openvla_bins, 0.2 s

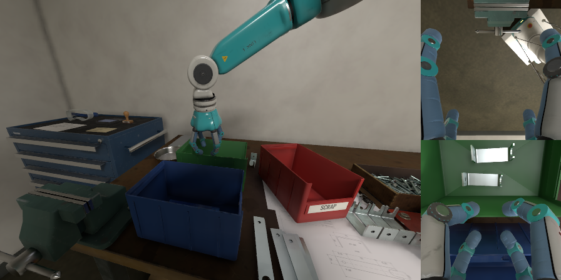R -7 24 446, 5 85 53, 54 42 -73, 39, tips 0 -26 123, 26 0 123, 0 26 123, -26 0 123. L -344 -84 142, 0 94 34, 85 -18 50, 126, tips 0 73 123, 73 0 123, 0 -73 123, -73 0 123. Head -32 20. Camera 327, 0 -94 -34

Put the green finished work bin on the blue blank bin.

128 148 136 128 128 128 64 128 132 128 123 128 128 128 125 127 131 128 127 128 128 128 128 128 128 255 128 128 128 128 128 128 128 128 128 128 128 128 128 128
